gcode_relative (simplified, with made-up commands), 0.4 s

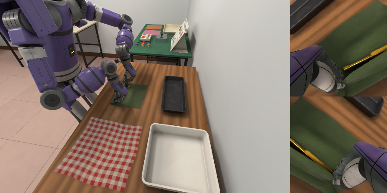R 325 -97 839, -42 1 -91, 91 -2 -42, 0, tips 15 39 125, 21 50 126, 5 47 126, -13 47 122. L 329 93 839, -42 1 -91, -91 2 42, 0, tips 15 -39 125, 21 -50 126, 5 -48 125, -13 -47 122. Base. Camera 604 -685 1395, -13 74 -66, 98 17 0

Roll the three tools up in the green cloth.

T1 G91 G1 X1.1 Y0.2 Z-0.3
T2 G91 G1 X1.4 Y-0.3 Z-1.3
